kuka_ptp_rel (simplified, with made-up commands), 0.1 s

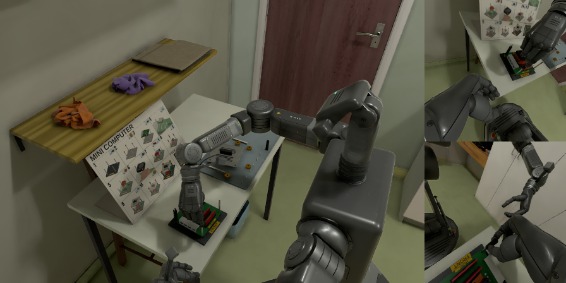R joints 90 11 -92 79 123 -67 -54, 397 92 114, -16 -2 -99, -44 90 5, 1, tips 15 35 124, 16 57 126, 6 44 66, -9 41 59, -21 40 54. L joints 36 87 -50 118 118 -47 22, 332 256 95, -42 -66 -62, -90 23 37, 20, tips 15 -29 124, 21 -64 125, 4 -64 125, -12 -65 122, -27 -67 109. Torso joints 250. Base. Camera 43 653 990, 37 -67 -64, -87 -49 0

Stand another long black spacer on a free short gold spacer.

R: PTP_REL {A1 -1.06, A2 -0.27, A3 -0.53, A4 -0.59, A5 -0.53, A6 0.63, A7 -0.78}
R: GRIP(0.0)
L: GRIP(19.5)
